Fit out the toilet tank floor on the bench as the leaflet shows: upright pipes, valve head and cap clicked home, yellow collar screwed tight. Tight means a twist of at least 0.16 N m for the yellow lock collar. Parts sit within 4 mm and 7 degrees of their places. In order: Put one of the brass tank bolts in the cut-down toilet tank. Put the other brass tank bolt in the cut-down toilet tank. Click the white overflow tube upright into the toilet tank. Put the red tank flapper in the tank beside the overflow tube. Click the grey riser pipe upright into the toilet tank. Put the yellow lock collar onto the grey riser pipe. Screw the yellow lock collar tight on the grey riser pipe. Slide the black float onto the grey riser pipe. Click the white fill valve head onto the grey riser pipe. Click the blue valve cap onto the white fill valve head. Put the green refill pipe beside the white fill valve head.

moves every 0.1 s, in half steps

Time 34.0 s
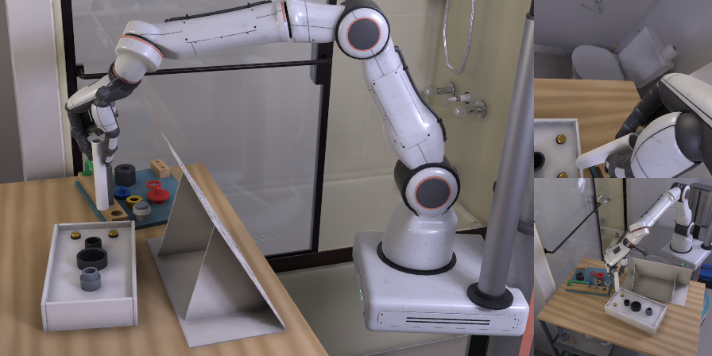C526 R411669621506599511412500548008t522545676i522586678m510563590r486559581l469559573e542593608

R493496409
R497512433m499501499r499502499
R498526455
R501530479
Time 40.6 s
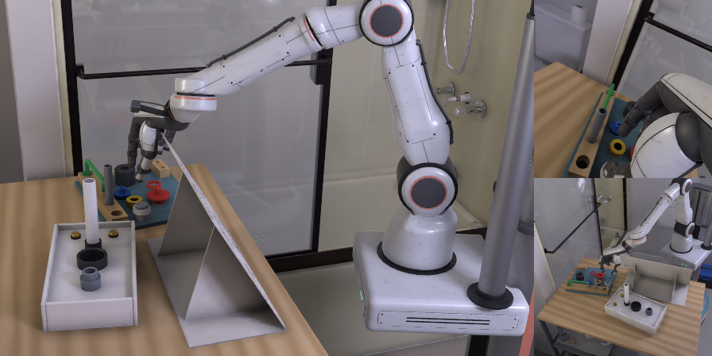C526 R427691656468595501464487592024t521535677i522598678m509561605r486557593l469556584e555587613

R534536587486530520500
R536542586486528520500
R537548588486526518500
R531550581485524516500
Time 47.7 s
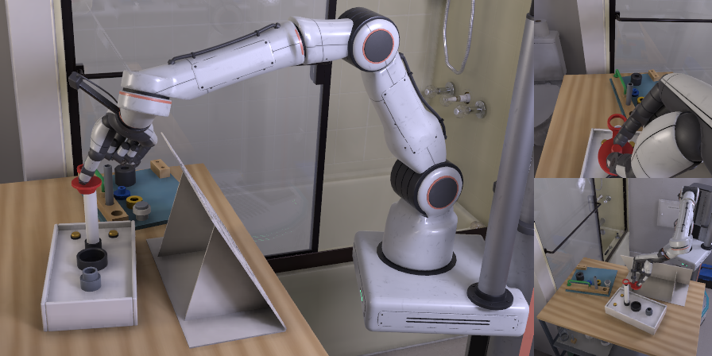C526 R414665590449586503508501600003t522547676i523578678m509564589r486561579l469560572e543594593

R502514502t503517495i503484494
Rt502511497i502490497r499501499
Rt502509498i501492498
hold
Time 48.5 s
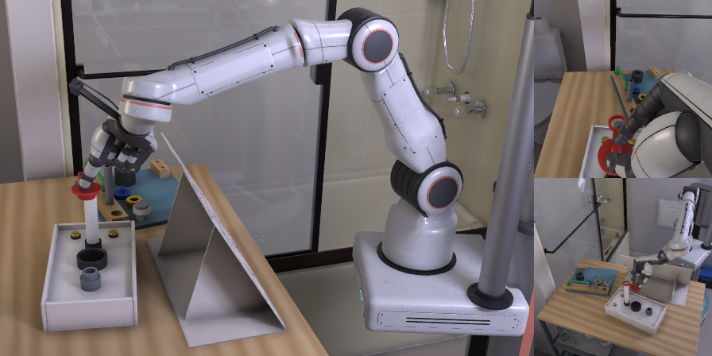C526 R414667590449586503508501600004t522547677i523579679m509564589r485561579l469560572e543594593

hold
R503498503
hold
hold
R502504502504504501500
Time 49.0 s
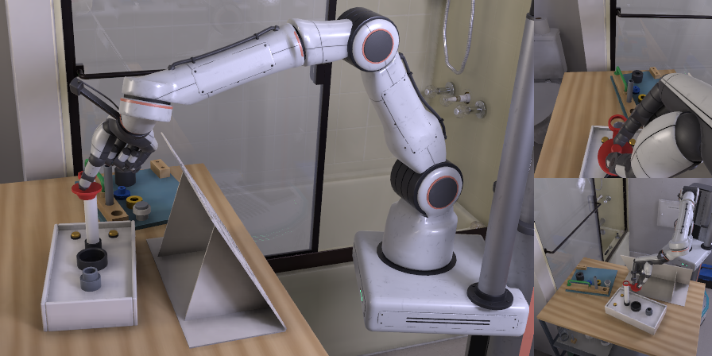C526 R414667590449586503507501600004t522547677i523579679m509564589r485561579l469560572e543594593

R504510499509506502500
R503514497t501510497
R504510499502502502500t501509497
R503506503
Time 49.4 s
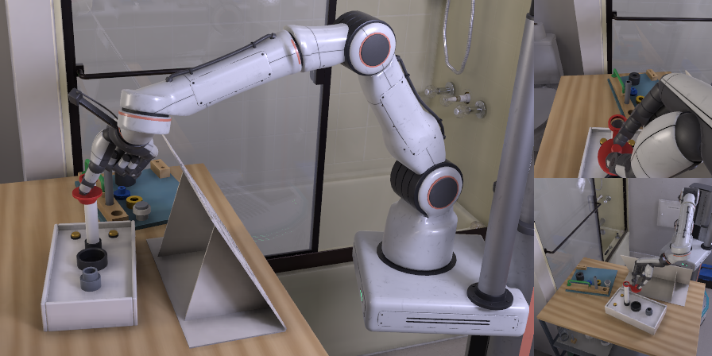C526 R414669590449585507510498599003t522547677i523579679m509564589r485561579l469560572e541595591

R503508503
Ri501492497
R502500502
hold
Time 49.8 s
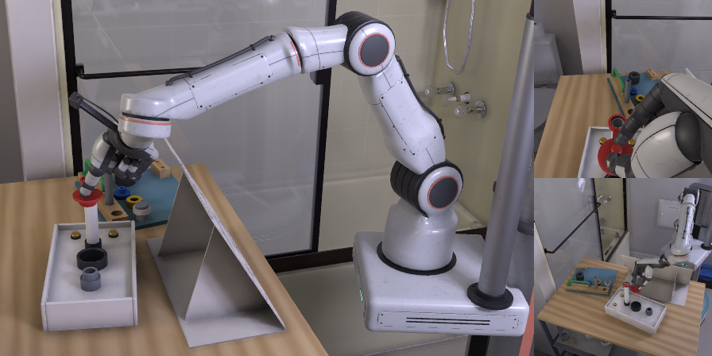C526 R414671590448585508511497599004t522547676i523579678m509564589r485561579l469560572e541596591

hold
R502512502
R500528502
R500542502
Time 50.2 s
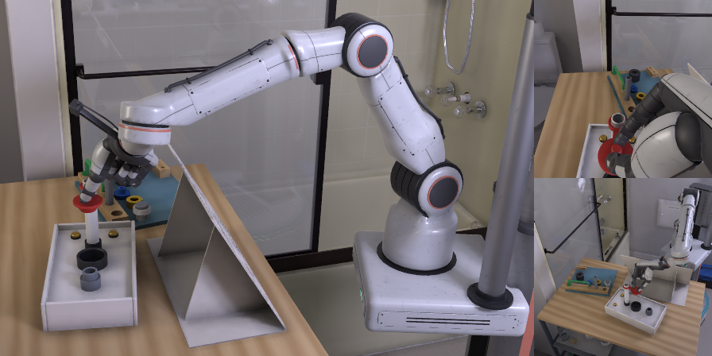C526 R414675590448585508511497599004t522547676i523579678m509564589r485561579l469560572e540596591

R503552503
R505570503
R502582502
R502582502t501511497i501491497
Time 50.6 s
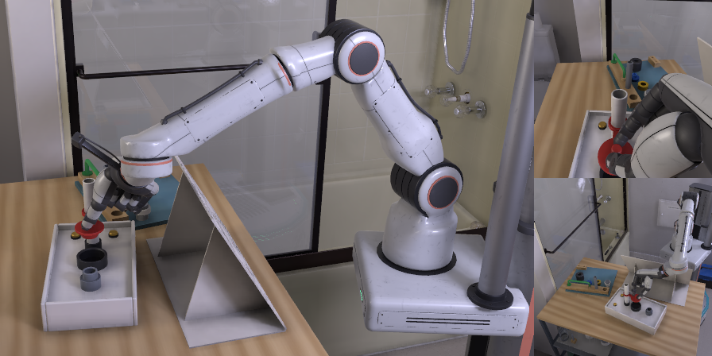C526 R414689590448585508511497599004t522547676i523579678m509564589r485561579l469560572e536599589

R502574502t502512497i502489497
R504554501t501514496i502487496
R504536501t502516495i503485495
R502522502t502518495i503483494
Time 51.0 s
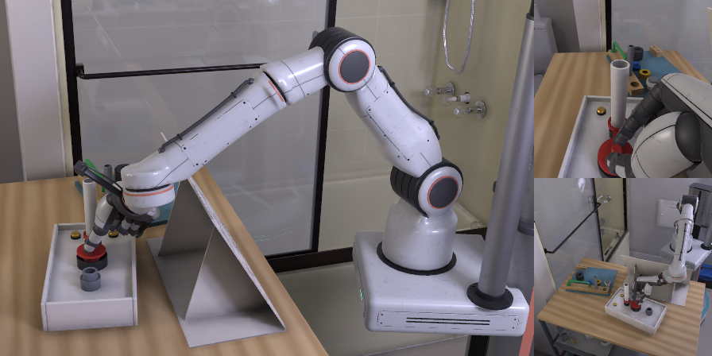C526 R414703590448585508511497599003t522547676i523579679m509564589r485561579l469560572e532602588

R502514502t501512497i501489496
R502506502t501509498i501492497
hold
hold
Rt500504499i500495499
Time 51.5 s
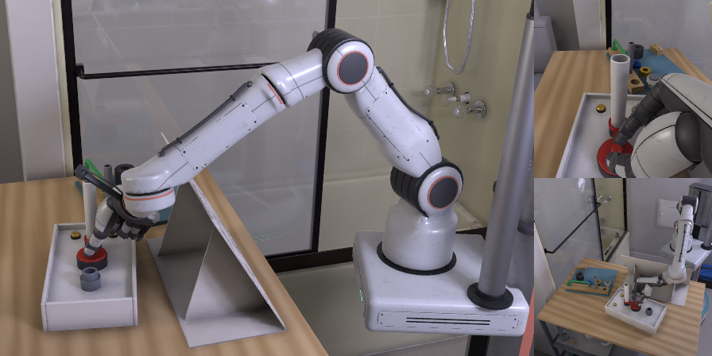C526 R414704590448585508511498599003t522548676i523580679m509564589r485561579l469560572e532603587

R501496504t499500500i499500500
Rt500499500i500501500
Rt500498500i500501500
Rt500498500i500502500
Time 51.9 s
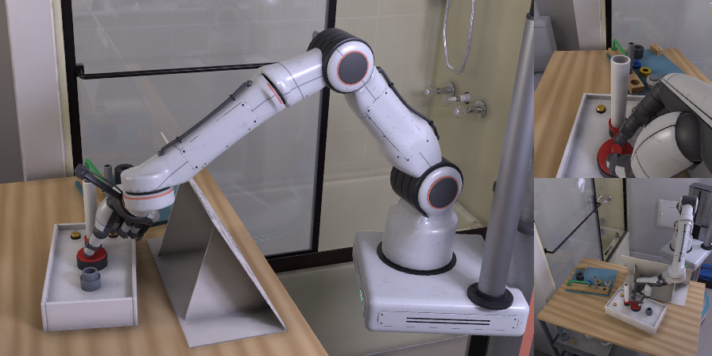C526 R414704590448585508511498599006t522545677i523581679m509564589r485561579l469560572e532603587

Rt500498500i499503500
Rt500493500i498511499m500497504r500498505l501498505
R504492501t500488500i499515499m500499505l500499505
R510478500500500498500i499514500m500498510r500498510l501497508
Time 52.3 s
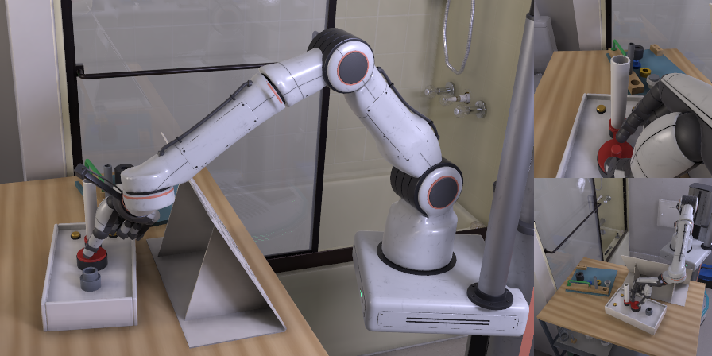C526 R414704590448585508511497599017t522538677i522591678m509562592r485559583l469558576e532603587

R517458502501498496500t500496500m499500507r500498507l500499505
R521432512502492489500i500502500r500500505l500500502
R521420528502486483500m500500503r500500503l501500502
R516420550501484477500m500500503r500500503l501500502
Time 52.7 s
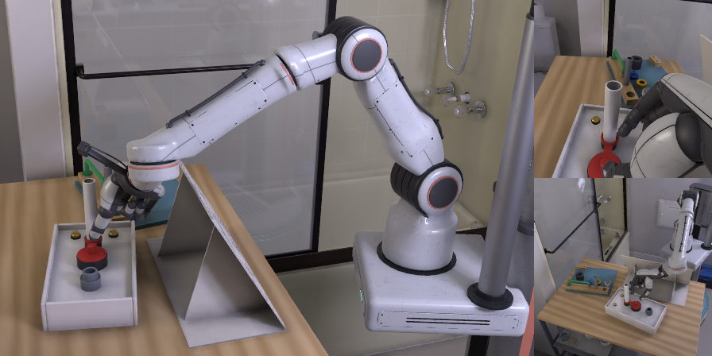C526 R419691593455589506505495600025t522534677i522599678m509562600r486558590l469557580e539597591

R505430569502480475500m500500503
R496440583502478475500m500500503r500499502l500499502
R493454586502476475500m500500503
R489466587503476477500m500500503l501499501
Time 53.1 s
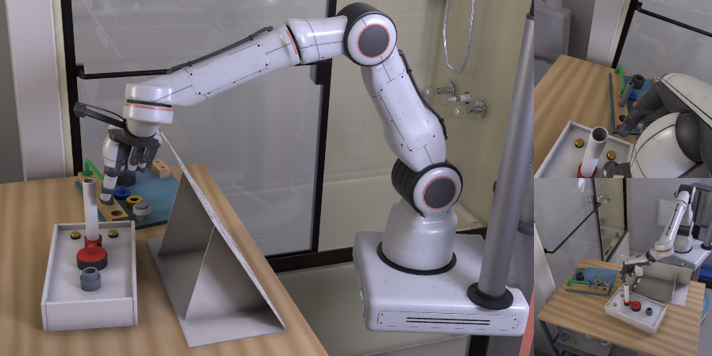C526 R419680606470595502490495599025t522534677i522598678m509561603r486557593l469556583e543593600

R485472588503474479500l501499501
R483480588503474479500
R484484590505472478500
R484492590506472480500
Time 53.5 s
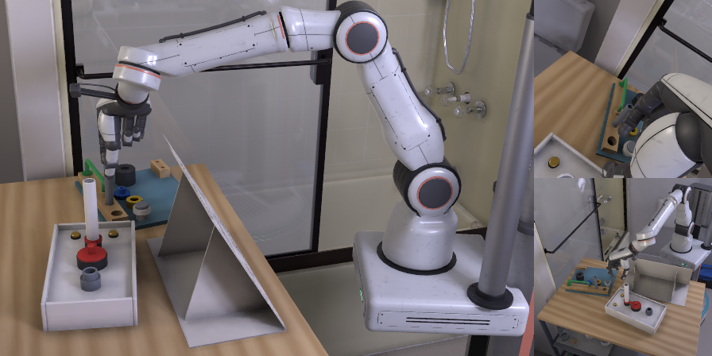C526 R415675627490599500467497594024t522534677i522598678m509561605r486557594l470555584e540594606

R482496590506472482500
R480504591507470484500
R480514591507470486500
R480526591507470486500
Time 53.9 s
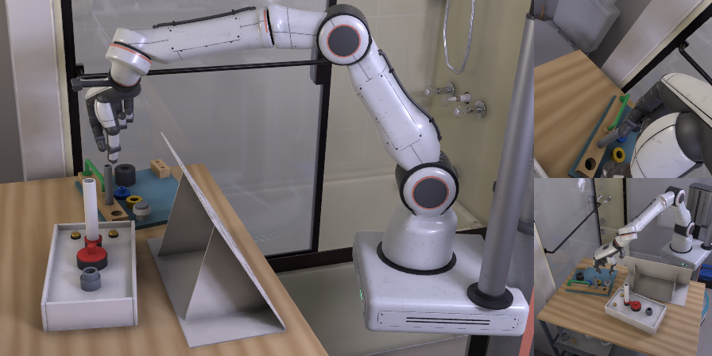C526 R411676647503600503446499584024t522534677i522598678m509561605r486557594l470555584e534598613

R480540585508472488500
R484558571508476490500
R489566552508480492500
R494564528507484496500
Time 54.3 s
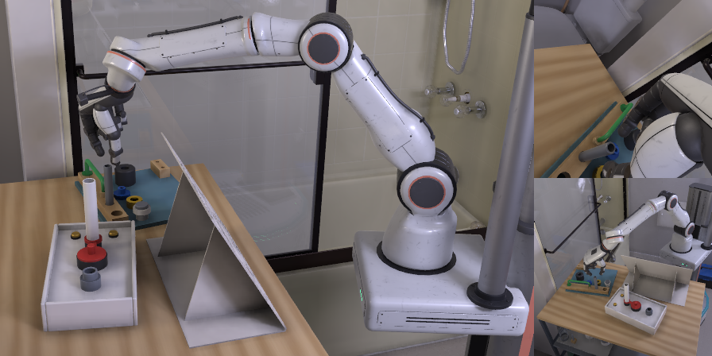C526 R408687664512599510431501573024t522534677i522598678m509561605r486557594l470555584e527603619

R498552511506488499500
R502538502
R502526498
R502512498
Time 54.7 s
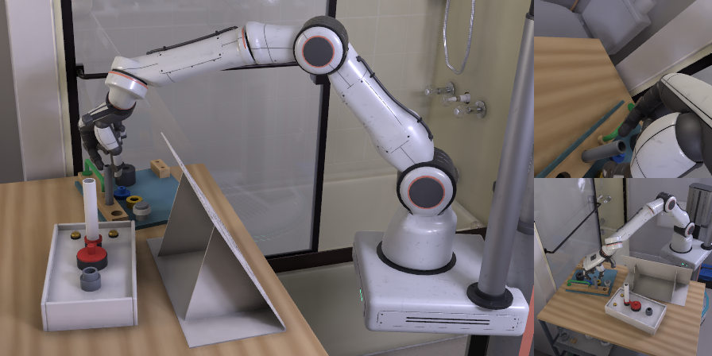C526 R407696665513598513427500569024t522534677i522598678m509561605r486557594l470555584e525605620

hold
R502498500500500500500
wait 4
R502498498
hold
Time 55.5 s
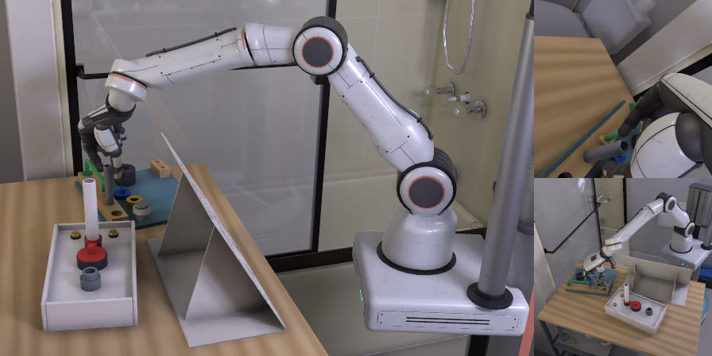C526 R407697665513598513427500569024t522534677i522598678m509561605r486557594l470555584e525605620

R502498498
hold
hold
R502510500t500502500i500498500
R502522500t500506500i500495500
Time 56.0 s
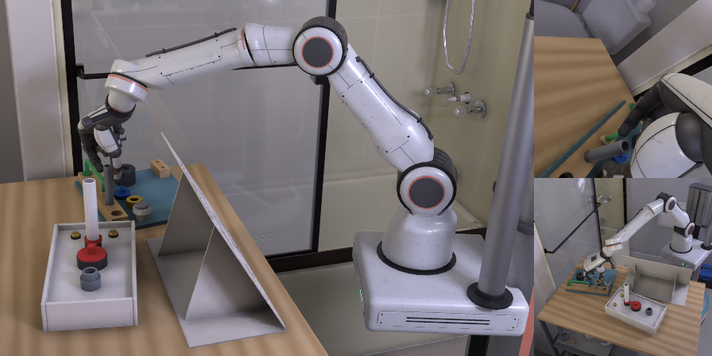C526 R407697665512598513427500569024t522534677i522598678m509561605r486557594l470555584e525605620

R504524499
R502516500t500505500i500495500
Rt500505500i500495500
Ri500495500
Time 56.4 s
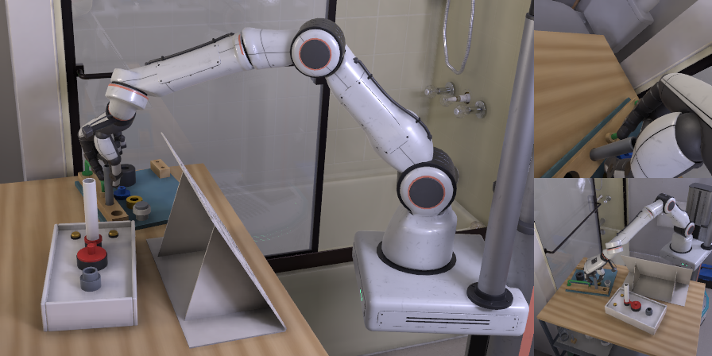C526 R407702665513598513427500569014t522541677i522592678m509561605r486557594l470555584e524606620

Rt499504500i500494500
Rt499504500i500494500
Rt499505500i500494500
Rt500505500i501494500
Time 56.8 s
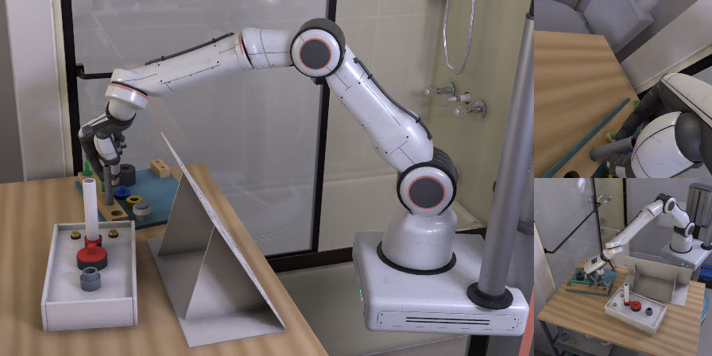C526 R407702665513598513427500569007t521546677i522586679m509561605r486557594l470555584e524606620

Rt500501499i500498499
Rt501507497i501492497m500500498r500500498l501501499
R502496502t502513496i502487496m500499495r500500496l501501496
R502480502t502517495i503485495r500500496
